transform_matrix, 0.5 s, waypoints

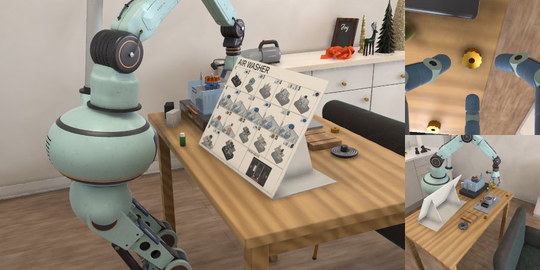R 462 299 57, 1 0 -100, 37 93 0, 56, tips 0 -35 147, 31 18 147, -32 18 147. Base. Camera -182 -1335 496, 28 90 -34, 95 -31 -4
matrix: -0.931 0.366 0.008 0.462 0.366 0.931 0.000 0.299 -0.007 0.003 -1.000 0.057; gripper: 0.056; thumb: 0.000 -0.035 0.147; index: 0.031 0.018 0.147; middle: -0.032 0.018 0.147
base: 0.000 0.000 0.000

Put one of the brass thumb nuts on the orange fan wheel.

matrix: -0.930 0.367 0.007 0.462 0.367 0.930 0.000 0.298 -0.007 0.003 -1.000 0.020; gripper: 0.036; thumb: 0.000 -0.027 0.146; index: 0.023 0.013 0.146; middle: -0.023 0.013 0.146
